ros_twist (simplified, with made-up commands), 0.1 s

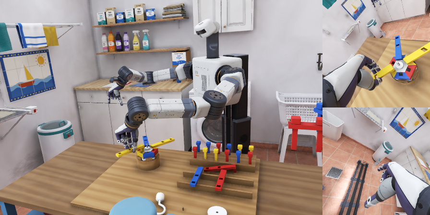R 582 -339 151, 3 2 -100, 51 -86 0, 72, tips 16 -12 123, 15 105 123, 6 43 75, -10 40 66, -22 39 59. L 670 328 122, 0 -2 -100, -26 97 -2, 16, tips 15 -31 124, 24 -62 125, 6 -62 125, -10 -43 56, -22 -42 51. Base. Camera 901 1292 570, -35 -89 -28, -92 38 -8

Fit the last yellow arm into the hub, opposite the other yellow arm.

right_twist: {linear: {x: 0.000, y: 0.000, z: 0.000}, angular: {x: 0.00, y: 0.00, z: 0.00}}
right_gripper: {position: 0.071}
right_thumb: {thumb_x: 0.000, thumb_y: 0.000, thumb_z: 0.000}
right_index: {index_x: 0.000, index_y: 0.000, index_z: 0.000}
right_middle: {middle_x: 0.000, middle_y: 0.000, middle_z: 0.000}
right_ring: {ring_x: 0.000, ring_y: 0.000, ring_z: 0.000}
right_little: {little_x: 0.000, little_y: 0.000, little_z: 0.000}
left_twist: {linear: {x: 0.003, y: 0.005, z: -0.014}, angular: {x: 0.00, y: 0.00, z: 0.00}}
left_gripper: {position: 0.001}
left_thumb: {thumb_x: 0.000, thumb_y: 0.000, thumb_z: 0.000}
left_index: {index_x: 0.000, index_y: 0.000, index_z: 0.000}
left_middle: {middle_x: 0.000, middle_y: 0.000, middle_z: 0.000}
left_ring: {ring_x: 0.000, ring_y: 0.000, ring_z: 0.000}
left_little: {little_x: 0.000, little_y: 0.000, little_z: 0.000}
cmd_vel: {linear: {x: 0.000, y: 0.000}, angular: {z: 0.00}}
